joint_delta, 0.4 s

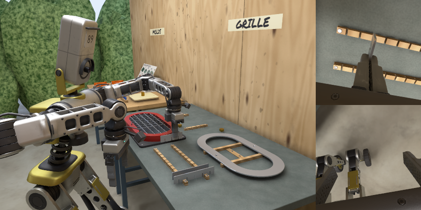R joints 138 70 -124 127 -71 90 -128, 328 -280 156, 0 0 -100, 0 -100 0, 110. L joints 101 42 -99 100 -82 87 89, 455 176 102, 0 0 -100, 53 -85 1, 2. Torso joints 345. Base. Camera 589 -948 569, -18 95 -27, 98 18 -4

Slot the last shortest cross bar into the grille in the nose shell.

R500500500500500500501500 L510691500617485525429498
